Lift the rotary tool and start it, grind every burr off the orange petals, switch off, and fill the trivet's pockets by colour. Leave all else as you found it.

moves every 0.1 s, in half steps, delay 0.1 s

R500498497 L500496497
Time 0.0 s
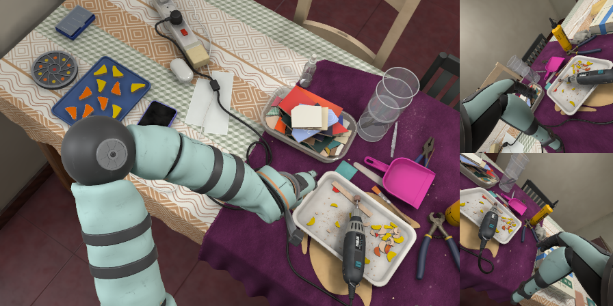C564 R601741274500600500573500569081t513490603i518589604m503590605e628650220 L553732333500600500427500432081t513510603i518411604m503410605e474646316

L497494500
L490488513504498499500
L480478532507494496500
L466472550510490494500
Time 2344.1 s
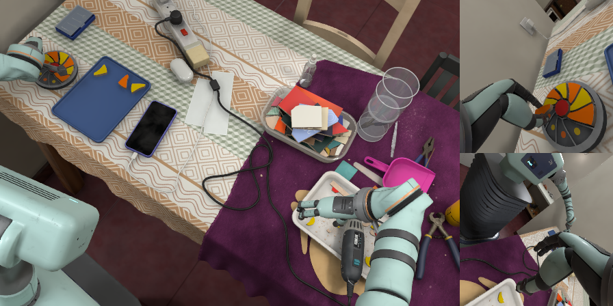C564 R568747329491599509403489522061t512503605i518576605m503576605e562694260 L400780446488598515520517403006t513474605i513448606m505463557e348719380

L494516505t501494499i500505499
L499508498
Lt501495499
L500498497
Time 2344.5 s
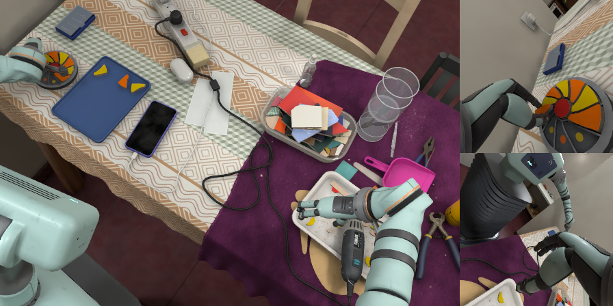C564 R568747329491599509403489522061t512503605i518576605m503576605e562694260 L400783447488598516521518404006t513474605i513448606m505463557e348722380

hold
hold
L496496498502504499500
L496498498502510499500
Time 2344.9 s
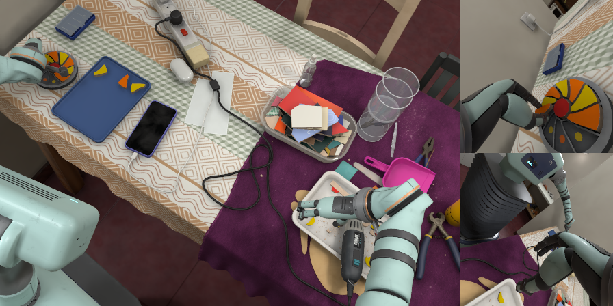C564 R568747329491599509403489522061t512503605i518576605m503576605e562694260 L400783447488598516520519404006t514474605i513448606m505463557e348722380

L497498497500508500500
hold
hold
L499500498501502502500
L499502498
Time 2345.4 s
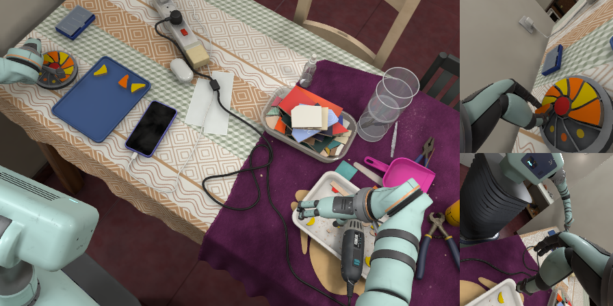C564 R568747329491599509403489522061t512503605i518576605m503576605e562694260 L399783447488598517516519403006t514474605i513448606m505463557e347721379

hold
hold
Lt500496499i501504499
Lt500499500i500501500
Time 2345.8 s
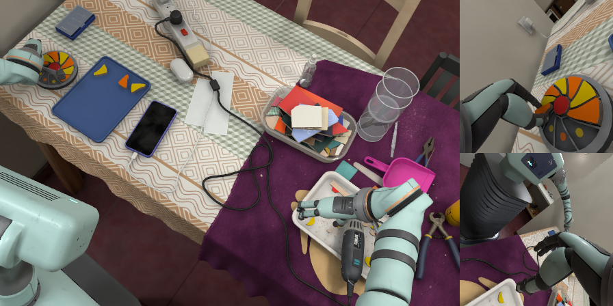C564 R568747329491599509403489522061t512503605i518576605m503576605e562694260 L399784447488598518515519403006t514474605i513448606m505463557e347721379

Lt500501500i500499500
Lt500501500i500499500
Lt500502500i499498500
Lt500502500i499497500
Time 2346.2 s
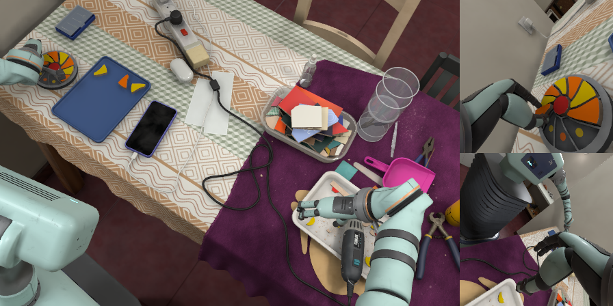C564 R568747329491599509403489522061t512503605i518576605m503576605e562694260 L399784447488598518515519403008t514476605i513447606m505463557e347721379

Lt500504499i499494499m500500501
Lt500502500i500495499m500500502
Li500498499m500501503
Lt499500500i500501500
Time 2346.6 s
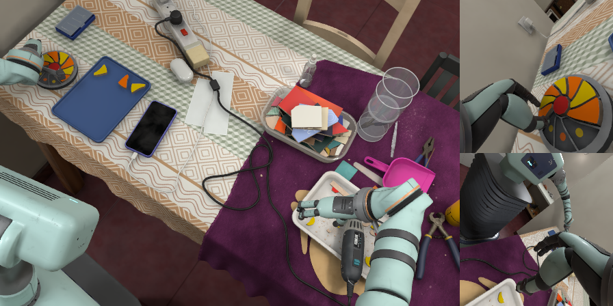C564 R568747329491599509403489522061t512503605i518576605m503576605e562694260 L399784447488598518515519403013t513478605i512442605m505464559e347721379

Lm500500502
hold
hold
Lm500499501
Lm500499501
hold
Lm500500501
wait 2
L499486498
L499472498
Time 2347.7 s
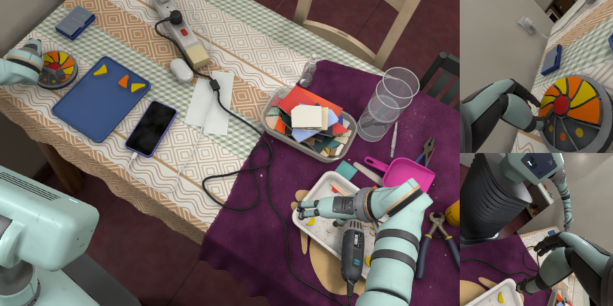C564 R568747329491599509403489522061t512503605i518576605m503576605e562694260 L399784447488598518515519403012t513478605i512443606m505464562e347721379

L500462497
L500458497
L500470497
hold
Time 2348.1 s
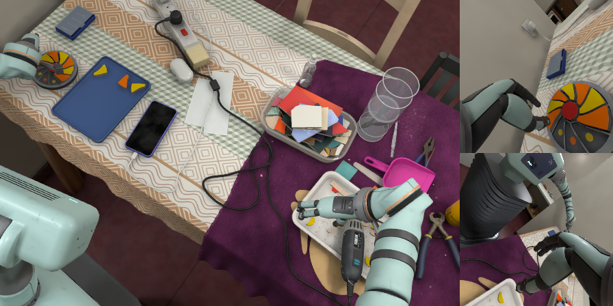C564 R568747329491599509403489522061t512503605i518576605m503576605e562694260 L399776447488598518515520403012t513478605i512443606m505464562e346715379

L499496498
hold
L500496497
L513496494499498498500
L532498491497498497500
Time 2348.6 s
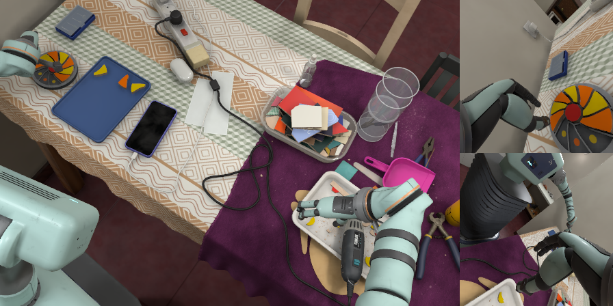C564 R568747329491599509403489522061t512503605i518576605m503576605e562694260 L399776447488598518515519403012t513478605i512443606m505464562e346715379

L561500485495496497500
L585500480493492495500
L600500478495490494500
L607500478494490492500
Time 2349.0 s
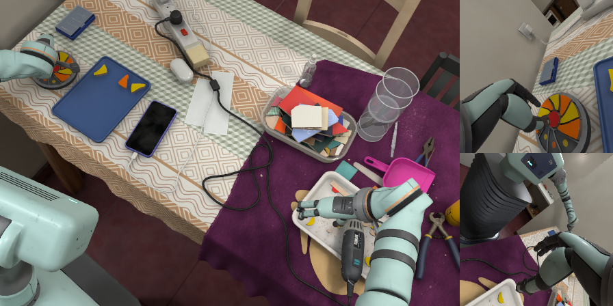C564 R568747329491599509403489522061t512503605i518576605m503576605e562694260 L415776444491599513521515403012t513478605i512443606m505464562e357729385

L608502476492492494500
L606502476492492494500
L606500476494490492500e602534521
L606500476494490492500
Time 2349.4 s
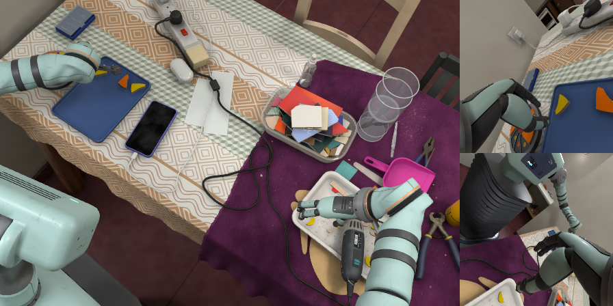C564 R568747329491599509403489522061t512503605i518576605m503576605e562694260 L439778439495600506528508404012t513478605i512443606m505464562e378739390

L601500477492492494500
L591500478493492495500
L567498483496494495500
L542498488499496496500
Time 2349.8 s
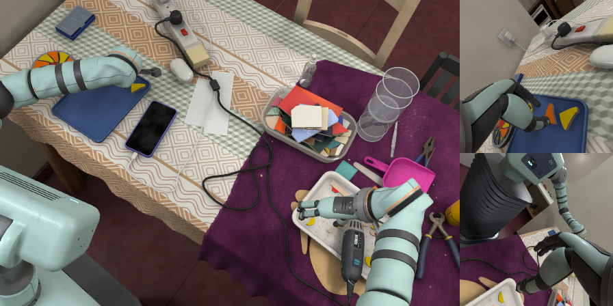C564 R568747329491599509403489522061t512503605i518576605m503576605e562694260 L460778434498600501535501406012t513478605i512443606m505464562e398743391

L519498494
L503498497499500498500
hold
hold
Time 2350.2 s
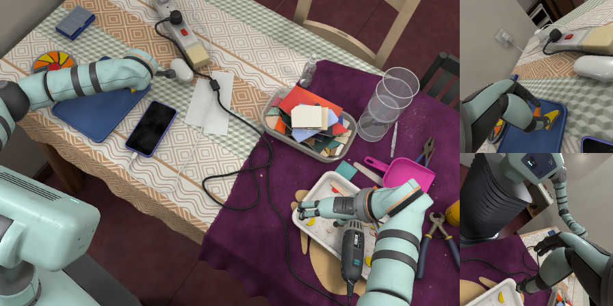C564 R568747329491599509403489522061t512503605i518576605m503576605e562694260 L464778433500600500536500407012t513478605i512443606m505464562e401743391

L496508498
L495520497502500499500
L495528497
L495528497
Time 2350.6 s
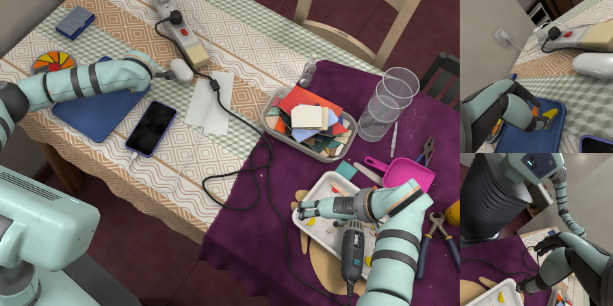C564 R568747329491599509403489522061t512503605i518576605m503576605e562694260 L464782433500600500536500407012t513478605i512443606m505464562e400745390

L496520498
L497510500
L499504498
hold
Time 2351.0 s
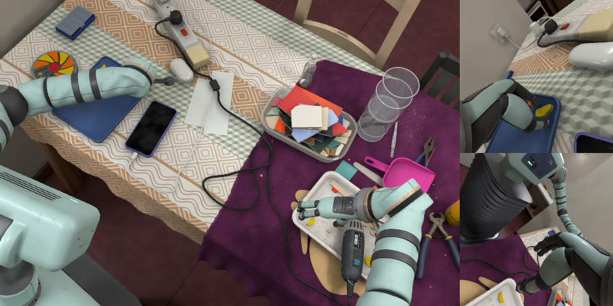C564 R568747329491599509403489522061t512503605i518576605m503576605e562694260 L464786433500600500536500407012t513478605i512443606m505464562e399746390

hold
Lt500497500i500504500
Lt500495500i501506500
Lt500495500i501507500
Lt500495500i501508500
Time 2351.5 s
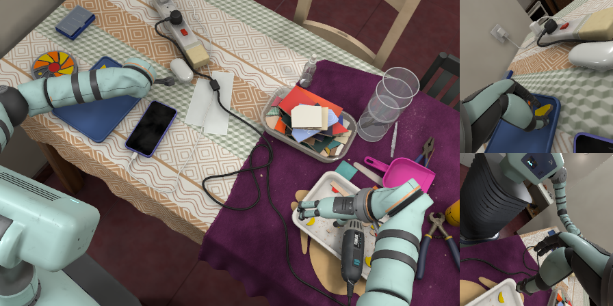C564 R568747329491599509403489522061t512503605i518576605m503576605e562694260 L464786433500600501536501407010t513476605i512444606m505464562e399746390

Lt500495500i501509499
Lt500498499i501507498
Lt500495498i501509497m500500498
Lm500500497
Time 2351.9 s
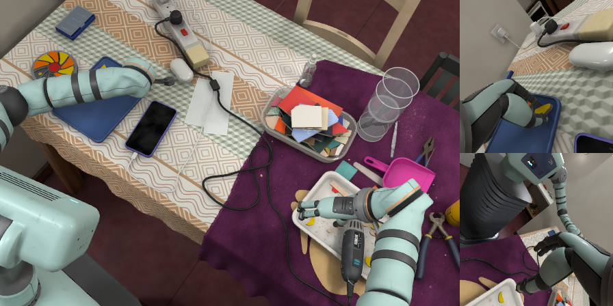C564 R568747329491599509403489522061t512503605i518576605m503576605e562694260 L464786433500600501536501407006t513474605i513447606m505463562e399746390

Lt501492498i501508498
Lt501493499m500500497
hold
hold
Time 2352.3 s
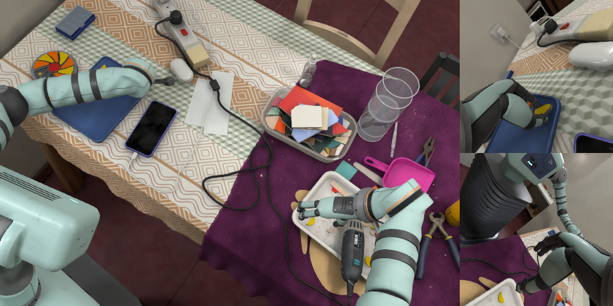C564 R568747329491599509403489522061t512503605i518576605m503576605e562694260 L464786433500600501536501407005t513473605i513448606m505463559e399746390

hold
Lm500500498
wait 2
L499488498
L499476498
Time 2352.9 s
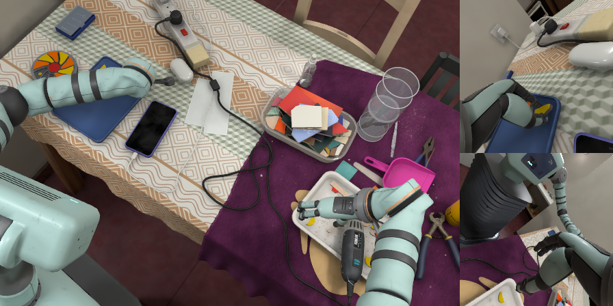C564 R568747329491599509403489522061t512503605i518576605m503576605e562694260 L464786433500600501536501407005t513473605i513448606m506463556e399746390

L499464498t500494498
L497458497i501507498
L497470497m500500501
hold
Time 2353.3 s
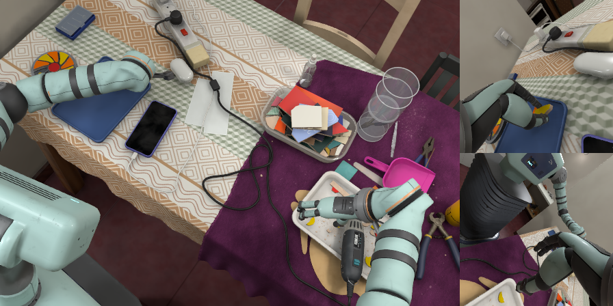C564 R568747329491599509403489522061t512503605i518576605m503576605e562694260 L463779433500600501536500407006t512474605i513448606m506463556e399744391

hold
hold
L480496501501496502500
L456496503503490503500
L427496507504484505500e456492503
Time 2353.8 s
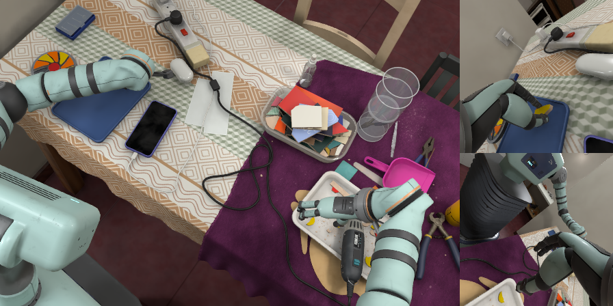C564 R568747329491599509403489522061t512503605i518576605m503576605e562694260 L462779433500600501537501407006t512474605i513448606m506463557e398744391

L404496511504478507500
L394494511505476509500
L393494512505476509500
L393496512505476509500
